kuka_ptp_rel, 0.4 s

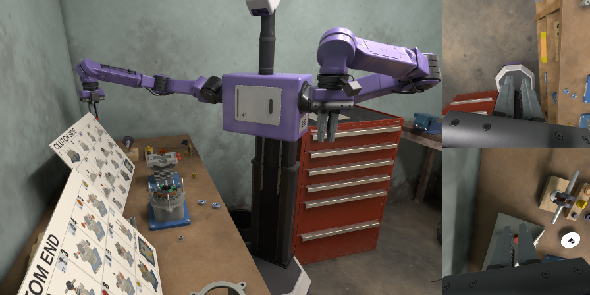R joints 148 89 48 68 -46 -134 -46, 388 -686 244, 0 0 -100, -96 29 0, 12. L joints 155 68 46 112 -21 -124 -71, 420 329 317, 0 0 -100, 48 -88 0, 13. Torso joints 784. Base. Camera 1124 463 534, -79 -50 -34, -53 85 -1

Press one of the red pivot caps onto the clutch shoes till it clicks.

R: PTP_REL {A1 2.67, A2 -5.34, A3 0.53, A4 3.79, A5 12.89, A6 -10.51, A7 -0.42}
R: GRIP(0.1)
L: PTP_REL {A1 -0.07, A2 -0.09, A3 0.03, A4 -0.07, A5 -0.01, A6 0.06, A7 -0.04}
